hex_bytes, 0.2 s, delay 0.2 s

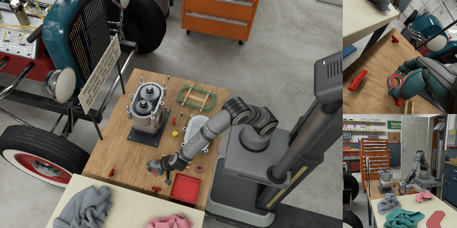R -65 1249 523, 0 100 0, -89 0 45, 34, tips 13 16 104, 21 62 106, 5 63 105. Base. Camera 2028, 1 83 56, 100 -1 0

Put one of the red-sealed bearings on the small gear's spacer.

72592E6227F47F184FC27800800800800800800800800800800800800
